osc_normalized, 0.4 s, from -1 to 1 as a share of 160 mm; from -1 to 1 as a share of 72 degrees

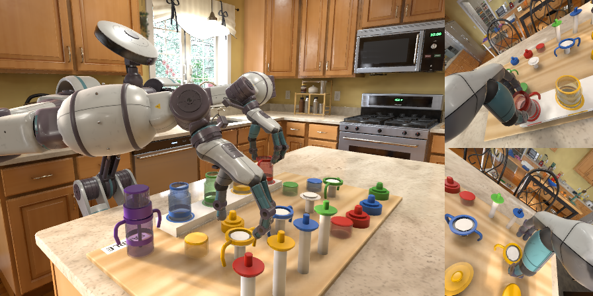R 867 -221 103, -1 0 -100, 100 2 -1, 79, tips 21 8 153, 34 107 155, 9 108 154. L 658 179 128, 0 -2 -100, -99 -16 0, 54, tips 22 -19 153, 33 -93 155, 9 -94 154. Base. Camera 1218 -667 373, -65 73 -21, 74 67 0

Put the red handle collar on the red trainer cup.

[0.000, 0.000, 0.000, 0.000, 0.000, 0.000, -0.33, 0.000, 0.000, 0.000, 0.000, 0.000, 0.000, 0.000, 0.000, 0.000, 0.001, 0.000, -0.057, 0.000, 0.000, 0.000, 0.35, 0.000, 0.000, 0.000, 0.000, 0.000, 0.000, 0.000, 0.000, 0.000, 0.000, 0.000, 0.000]
